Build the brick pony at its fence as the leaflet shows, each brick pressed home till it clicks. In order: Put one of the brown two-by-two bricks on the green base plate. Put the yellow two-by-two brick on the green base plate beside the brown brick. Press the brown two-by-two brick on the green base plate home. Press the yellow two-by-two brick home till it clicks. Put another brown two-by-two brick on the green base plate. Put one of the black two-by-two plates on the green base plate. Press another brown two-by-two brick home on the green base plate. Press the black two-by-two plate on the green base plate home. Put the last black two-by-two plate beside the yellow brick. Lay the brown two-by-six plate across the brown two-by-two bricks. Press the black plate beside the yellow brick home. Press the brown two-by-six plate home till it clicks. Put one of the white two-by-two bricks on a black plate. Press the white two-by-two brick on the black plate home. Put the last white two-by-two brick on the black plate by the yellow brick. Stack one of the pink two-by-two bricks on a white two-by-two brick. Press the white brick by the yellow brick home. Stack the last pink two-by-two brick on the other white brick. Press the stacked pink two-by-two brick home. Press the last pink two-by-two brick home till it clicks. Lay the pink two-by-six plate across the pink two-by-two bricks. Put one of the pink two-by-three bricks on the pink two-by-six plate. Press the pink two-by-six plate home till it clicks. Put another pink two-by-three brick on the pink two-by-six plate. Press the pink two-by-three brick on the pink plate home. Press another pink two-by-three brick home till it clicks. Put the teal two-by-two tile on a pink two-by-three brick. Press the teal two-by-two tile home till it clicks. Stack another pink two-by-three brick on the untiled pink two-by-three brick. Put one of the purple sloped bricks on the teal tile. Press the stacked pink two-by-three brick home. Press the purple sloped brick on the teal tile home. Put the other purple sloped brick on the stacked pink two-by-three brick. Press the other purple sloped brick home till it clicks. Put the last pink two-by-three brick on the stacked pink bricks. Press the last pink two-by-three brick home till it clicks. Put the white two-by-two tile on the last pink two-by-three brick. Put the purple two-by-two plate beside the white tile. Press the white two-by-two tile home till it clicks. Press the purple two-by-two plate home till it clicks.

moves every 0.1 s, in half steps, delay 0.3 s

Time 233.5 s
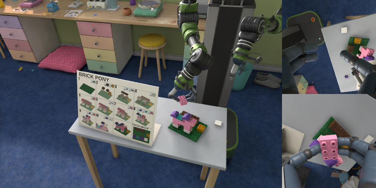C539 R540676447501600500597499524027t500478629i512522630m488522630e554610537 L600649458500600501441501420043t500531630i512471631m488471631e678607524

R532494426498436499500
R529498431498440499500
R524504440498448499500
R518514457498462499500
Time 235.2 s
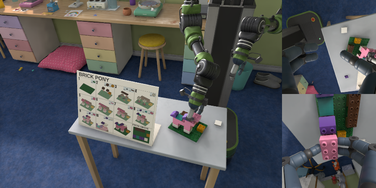C539 R550680423501600501559499581027t500478629i512522630m488522630e555608522 L600649458500600501441501420043t500531630i512471631m488471631e678607524

R499510502
R499508502
R501508503502500501500
R501508503
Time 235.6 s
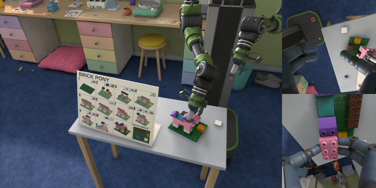C539 R550682423501600501559499581027t500478629i512522630m488522630e555608521 L600649458500600501441501420043t500531630i512471631m488471631e678607524

R501510503
R499510502
R499512502
hold
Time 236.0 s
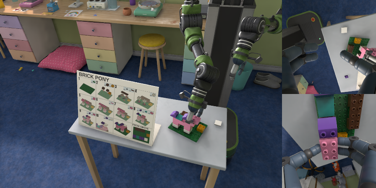C539 R550684423501600502559498581027t500478629i512522630m488522630e555607520 L600649458500600501441501420043t500531630i512471631m488471631e678607524

hold
hold
hold
R500504504t500502499i500497499m500497499
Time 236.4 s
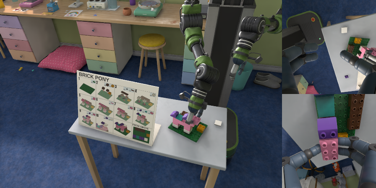C539 R550685423501600501559499581027t500479628i512522630m488522630e555607520 L600649458500600500441500420043t500531630i512471631m488471631e678607524

R500500504t500499500i500499500m500499500
Rt500498500i500501500m500501500
R498498503t500498500i500503500m500503500
R499484502t500498500i500503500m500503500
R499468502t500500501i500500501m500500501
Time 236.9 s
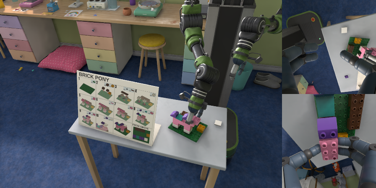C539 R550685423501600502559498581028t500478628i512523630m488523630e555607520 L600649458500600501441500420043t500531630i512471631m488471631e678607524

R498462503t500503500i500497500m500497500
R496468507497500501500t500505499i500495499m500495499
R493478508t500504501i500495500m500495500
R493488508497500501500t500503501i500496500m500496500
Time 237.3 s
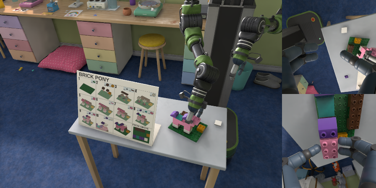C539 R550683423501600502559498580033t500475628i512525630m488525630e555608521 L600649458500600501441501420043t500531630i512471631m488471631e678607524

Rt500503501i500496501m500496501
Rt500504501i500496501m500496501
Rt500505500i500496500m500495500
Rt500505500i500495500m500495500
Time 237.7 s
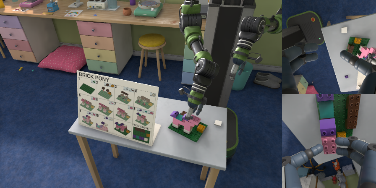C539 R549679424500600500559500580023t500480629i512520630m488520630e554608523 L600649458500600501441500420043t500531630i512471631m488471631e678607524

R499500502t500505500i500495500m500495500
Rt500505500i500495500m500495500
Rt500505500i500495500m500495500
R501500503t500505500i500495500m500495500
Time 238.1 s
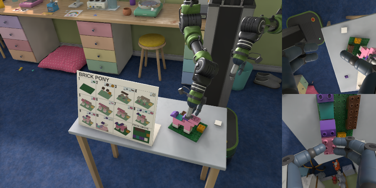C539 R548679424500600500559500581012t500485629i512515630m488515631e554608523 L600649458500600501441501420043t500531630i512471631m488471631e678607524

R501502503t500505500i500495500m500495500
R501504503i500495500m500495500
R501510503t500502499i500498499m500498499
R501516503t500504497i500497498m500497498
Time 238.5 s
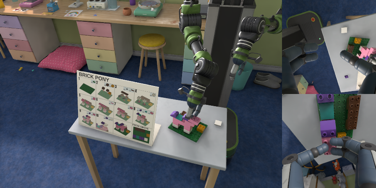C539 R548679424500600500559500581001t500491629i512509631m488509631e554608523 L600649458500600501441501420043t500531630i512471631m488471631e678607524

R500520504t500506496i500496497m500495497
R500524507
R500526507
R499526506i500497500m500497500
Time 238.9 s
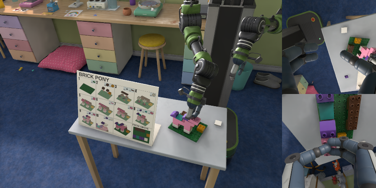C539 R548680424500600500559500581000t500496628i512505630m488505630e554608523 L600649458500600501441500420043t500531630i512471631m488471631e678607524

R499526506
hold
Rt500503499
hold
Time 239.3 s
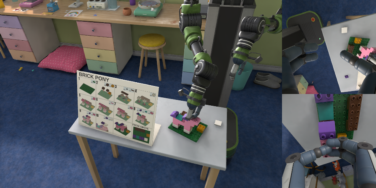C539 R548681425500600499559500581000t500497627i512504627m488503627e554608523 L600649458500600500441500420043t500531630i512471631m488471631e678607524

hold
R499504502 L493512492500492500500
R498486499 L490528485500482500500
R499474497 L484550477499468502500
R495468501500502500500i500498500m500498500 L479564472497456501500
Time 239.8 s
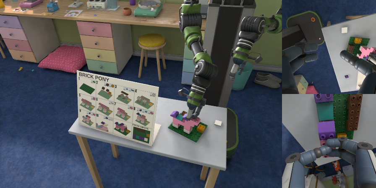C539 R549682425500600499559501581000t500497626i512503627m488503627e554608523 L600649458500600500441500419043t500531630i512471631m488471631e678607524

R479472520500510500500t500496500i500505500m500505500 L478574471496450502500
R458482540500520500500t500483502i500515501m500515501 L476578470495446501500
R435490559500532500500t500476502i500519501m500519501 L474582469495446501500
R419494571500538500500t500478501i500521501m500520501 L475582467496446500500
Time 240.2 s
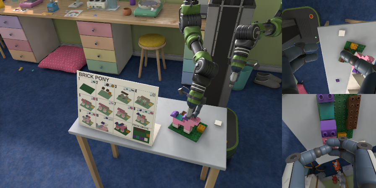C539 R548678424500600500560500580000t500497628i512504629m488504630e554608524 L597658454500600500457500410043t500531630i512471631m488471631e675608521

R409494577499542502500m500514500 L475582464496446500500
R407496580501544503500 L475582464496444500500
R406502582502544501500m500504500 L475584467496446500500
R409506581502544501500 L477582468496448500500
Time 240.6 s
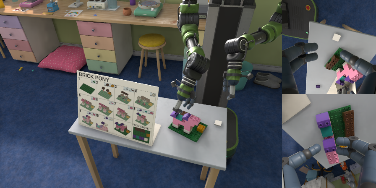C539 R537676434501600500573500568034t500473630i512524630m488524631e553609530 L593672448500600498487498401043t500531630i512471631m488471631e668609516

R409512581502544501500 L479578472496454500500
R410516579501544503500 L484572477497460501500
R410522579499544502500 L490564485497474501500
R411528580499544502500 L495554493498486499500
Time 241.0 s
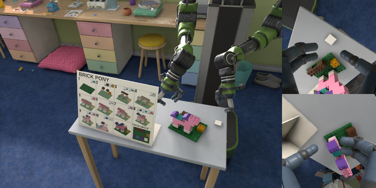C539 R521677447501600500588499547043t500470629i512530630m488529630e553610539 L589686442501600496519496402043t500531630i512471631m488471631e657610508

R412536579502544501500 L499534497
R412540579502542501500 L500516500500498500500
R413544577502542501500
R417546574501540503500
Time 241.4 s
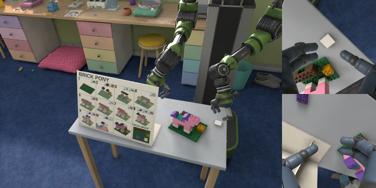C539 R506681460501600499597500523043t500470629i512530630m488529630e554610543 L587697440502600495533495406043t500531630i512471631m488471631e648609502

R424550567501536503500
R436550558501532503500
R455550541501522503500
R475548523
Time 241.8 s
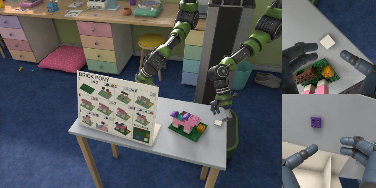C539 R491688473501600500600499499043t500470629i512530630m488529630e554610543 L587698439502600495534495406043t500531630i512471631m488471631e646608502

R491534511
R498516503500502500500
hold
hold
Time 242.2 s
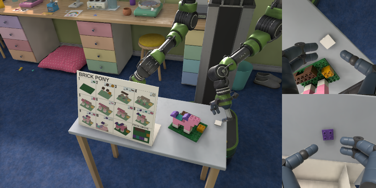C539 R483697479500600500599500487043t500470629i512530630m488529630e552610540 L587698439502600495533495406043t500531630i512471631m488471631e646608502

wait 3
L503500502
hold
hold
L503510499
L503522499
L503534499
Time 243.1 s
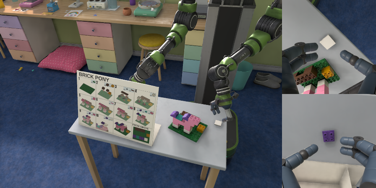C539 R483698479500600500599500486043t500470629i512530630m488529630e551610539 L587698440502600495533495406043t500531630i512471631m488471631e647609502

L503542499
L503542499
L502536501t500495500i500504500m500505500
L503528502i500505500
